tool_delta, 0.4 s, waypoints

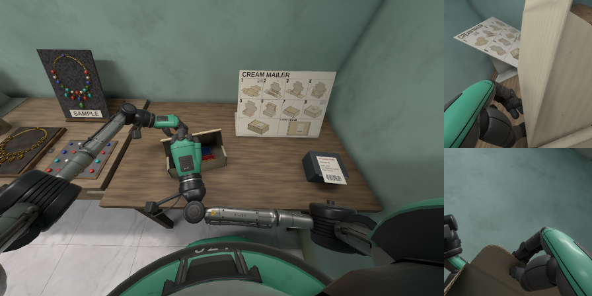R -127 351 306, -22 35 91, -8 -94 35, 0, tips 16 41 123, 24 52 126, 6 53 125, -9 41 57, -21 40 52. L -180 505 448, 30 95 5, -90 30 -32, 12, tips 15 -33 124, 24 -61 125, 6 -61 126, -10 -40 66, -21 -39 60. Base. Head -7 49. Camera 570, 1 79 61, 100 -1 0

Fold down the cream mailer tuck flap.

R499501503474500500500t504535479i494479490m499482489r499501499l500500500 L500500500500500500501t500500500i500501500m500500500r500500499l500500500 E500500
